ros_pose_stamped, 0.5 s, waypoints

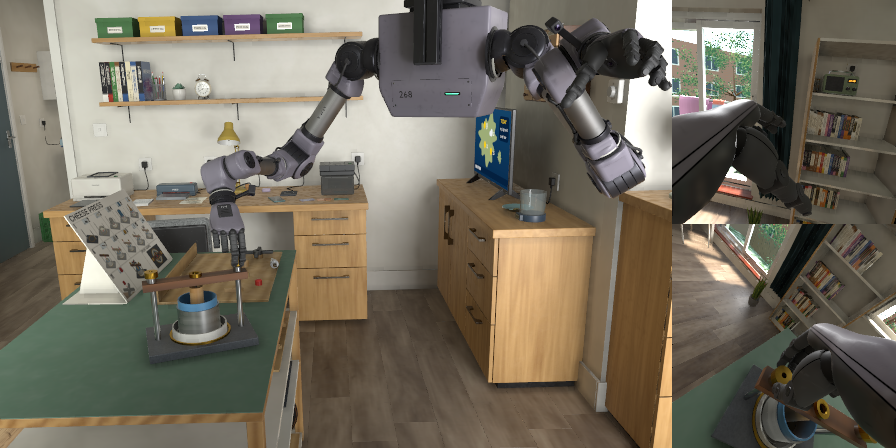R 428 -364 197, -1 -1 -100, 66 75 -1, 21, tips 14 33 123, 22 69 125, 5 69 124, -11 41 62, -27 38 56. L 566 429 598, 79 -15 -59, -46 -78 -42, 96, tips 15 12 123, 26 -105 124, 5 -106 125, -16 -106 122, -40 -102 103. Base. Camera 1455 509 607, -84 -48 -24, -49 87 -2
right_pose: {position: {x: 0.4276, y: -0.3639, z: 0.1971}, orientation: {x: -0.354, y: -0.935, z: 0.006, w: 0.004}}
right_gripper: {position: 0.0210}
right_thumb: {thumb_x: 0.0143, thumb_y: 0.0328, thumb_z: 0.1233}
right_index: {index_x: 0.0225, index_y: 0.0690, index_z: 0.1250}
right_middle: {middle_x: 0.0050, middle_y: 0.0687, middle_z: 0.1240}
right_ring: {ring_x: -0.0114, ring_y: 0.0405, ring_z: 0.0622}
right_little: {little_x: -0.0271, little_y: 0.0377, little_z: 0.0558}
left_pose: {position: {x: 0.5657, y: 0.4293, z: 0.5978}, orientation: {x: -0.832, y: 0.321, z: -0.446, w: 0.080}}
left_gripper: {position: 0.0960}
left_thumb: {thumb_x: 0.0150, thumb_y: 0.0120, thumb_z: 0.1231}
left_index: {index_x: 0.0259, index_y: -0.1054, index_z: 0.1244}
left_middle: {middle_x: 0.0050, middle_y: -0.1062, middle_z: 0.1253}
left_ring: {ring_x: -0.0161, ring_y: -0.1064, ring_z: 0.1217}
left_little: {little_x: -0.0397, little_y: -0.1020, little_z: 0.1032}
base: {forward: 0.0000, left: 0.0000, turn_left: 0.000}

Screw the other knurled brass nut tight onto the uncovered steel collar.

right_pose: {position: {x: 0.4295, y: -0.3599, z: 0.1973}, orientation: {x: -0.802, y: -0.597, z: 0.003, w: 0.000}}
right_gripper: {position: 0.0062}
right_thumb: {thumb_x: 0.0195, thumb_y: 0.0631, thumb_z: 0.1095}
right_index: {index_x: 0.0215, index_y: 0.0512, index_z: 0.1200}
right_middle: {middle_x: 0.0050, middle_y: 0.0540, middle_z: 0.1192}
right_ring: {ring_x: -0.0115, ring_y: 0.0419, ring_z: 0.0561}
right_little: {little_x: -0.0272, little_y: 0.0387, little_z: 0.0520}
left_pose: {position: {x: 0.5659, y: 0.4296, z: 0.5981}, orientation: {x: -0.832, y: 0.320, z: -0.446, w: 0.081}}
